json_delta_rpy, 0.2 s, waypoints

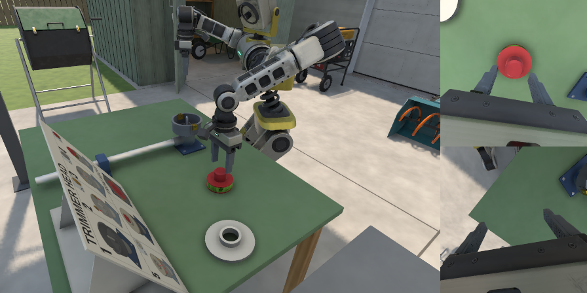R 341 14 229, 0 0 -100, 0 100 0, 110. L 218 517 84, 0 1 -100, 53 -85 -1, 60. Base. Camera 295 1185 553, -9 -85 -52, -100 7 6

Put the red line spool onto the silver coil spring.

{"right": {"position": {"x": 0.0, "y": 0.1, "z": -0.1}}, "left": {"position": {"x": 0.8, "y": -0.4, "z": -15.1}, "rotation": {"roll": -0.1, "pitch": 0.1, "yaw": 0.0}}}
